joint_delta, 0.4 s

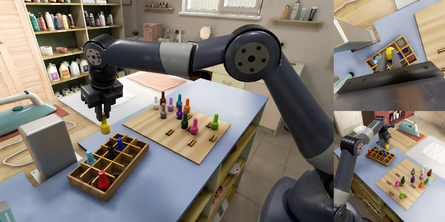R joints -23 53 37 -7 77 28, 683 230 169, 27 -2 -96, -8 -100 0, 15. Torso joints 530. Base. Camera 205 499 492, 53 -68 -51, -78 -63 2

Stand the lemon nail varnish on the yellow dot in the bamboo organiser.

R463510488493506537485 B500500500
